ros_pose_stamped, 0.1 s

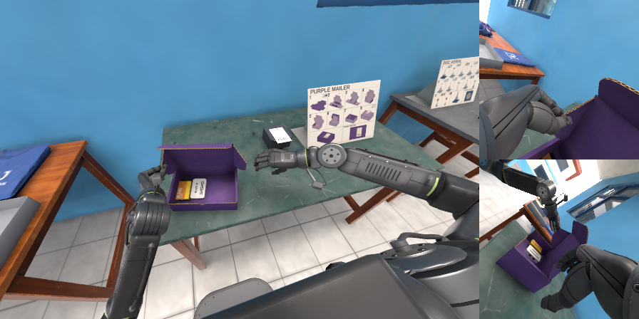R 433 -200 949, 40 30 -86, 25 88 42, 53, tips 13 3 105, 18 68 105, 4 70 105, -10 73 102, -23 70 91. L 516 127 969, 81 -47 -35, -51 -86 0, 0, tips 21 -33 104, 17 -43 106, 4 -43 105, -10 -40 102, -22 -39 92. Base. Camera 129 -23 1374, 65 -18 -74, -27 -96 0
right_pose: {position: {x: 0.4327, y: -0.2003, z: 0.9486}, orientation: {x: 0.164, y: 0.952, z: 0.188, w: 0.180}}
right_gripper: {position: 0.0529}
right_thumb: {thumb_x: 0.0129, thumb_y: 0.0035, thumb_z: 0.1047}
right_index: {index_x: 0.0178, index_y: 0.0681, index_z: 0.1054}
right_middle: {middle_x: 0.0038, middle_y: 0.0698, middle_z: 0.1053}
right_ring: {ring_x: -0.0101, ring_y: 0.0730, ring_z: 0.1024}
right_little: {little_x: -0.0232, little_y: 0.0701, little_z: 0.0914}
left_pose: {position: {x: 0.5157, y: 0.1269, z: 0.9691}, orientation: {x: 0.793, y: -0.217, z: 0.550, w: 0.149}}
left_gripper: {position: 0.0000}
left_thumb: {thumb_x: 0.0212, thumb_y: -0.0329, thumb_z: 0.1043}
left_index: {index_x: 0.0170, index_y: -0.0433, index_z: 0.1057}
left_middle: {middle_x: 0.0040, middle_y: -0.0427, middle_z: 0.1046}
left_ring: {ring_x: -0.0100, ring_y: -0.0398, ring_z: 0.1017}
left_little: {little_x: -0.0225, little_y: -0.0394, little_z: 0.0918}
base: {forward: 0.0000, left: 0.0000, turn_left: 0.000}

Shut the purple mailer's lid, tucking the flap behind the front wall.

right_pose: {position: {x: 0.4332, y: -0.1997, z: 0.9479}, orientation: {x: 0.164, y: 0.952, z: 0.188, w: 0.180}}
right_gripper: {position: 0.0450}
right_thumb: {thumb_x: 0.0129, thumb_y: 0.0067, thumb_z: 0.1047}
right_index: {index_x: 0.0178, index_y: 0.0631, index_z: 0.1054}
right_middle: {middle_x: 0.0038, middle_y: 0.0648, middle_z: 0.1053}
right_ring: {ring_x: -0.0101, ring_y: 0.0680, ring_z: 0.1024}
right_little: {little_x: -0.0232, little_y: 0.0641, little_z: 0.0914}
left_pose: {position: {x: 0.5156, y: 0.1271, z: 0.9694}, orientation: {x: 0.792, y: -0.216, z: 0.551, w: 0.150}}
left_thumb: {thumb_x: 0.0237, thumb_y: -0.0552, thumb_z: 0.0941}
left_index: {index_x: 0.0169, index_y: -0.0342, index_z: 0.1022}
left_middle: {middle_x: 0.0042, middle_y: -0.0372, middle_z: 0.1020}
left_ring: {ring_x: -0.0097, ring_y: -0.0391, ring_z: 0.1015}
left_little: {little_x: -0.0226, little_y: -0.0395, little_z: 0.0918}
base: {forward: 0.0001, left: 0.0000, turn_left: 0.000}
